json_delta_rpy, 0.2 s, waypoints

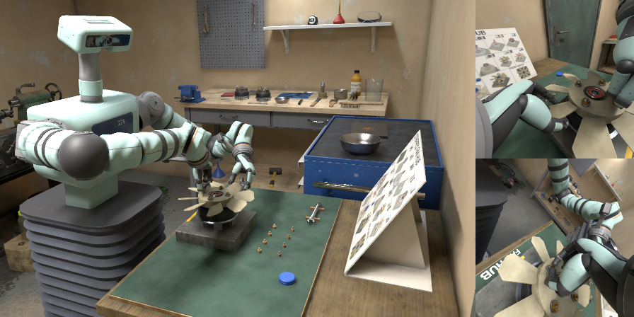R 395 1 140, 0 -1 -100, -7 100 -1, 0, tips 14 30 90, 15 48 92, 6 36 54. L 463 74 120, -26 -59 -76, -92 40 0, 19, tips 13 -18 104, 12 -61 105, 5 -36 63. Base. Camera 885 -912 583, -37 87 -32, 93 37 -4

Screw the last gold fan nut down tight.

{"right": {"position": {"x": -0.1, "y": -0.9, "z": -0.2}, "rotation": {"roll": 0.5, "pitch": -0.2, "yaw": -22.9}, "thumb": {"thumb_x": 0.8, "thumb_y": 5.5, "thumb_z": -2.6}, "index": {"index_x": 1.1, "index_y": -6.3, "index_z": -3.2}, "middle": {"middle_x": 0.0, "middle_y": 0.0, "middle_z": -0.8}}, "left": {"position": {"x": 0.3, "y": 0.4, "z": 0.0}, "rotation": {"roll": 0.0, "pitch": 0.1, "yaw": 0.0}, "grip": 0.05, "thumb": {"thumb_x": -0.5, "thumb_y": -2.2, "thumb_z": -0.1}, "index": {"index_x": 0.2, "index_y": 3.4, "index_z": -0.1}, "middle": {"middle_x": 0.0, "middle_y": 0.0, "middle_z": 0.1}}}
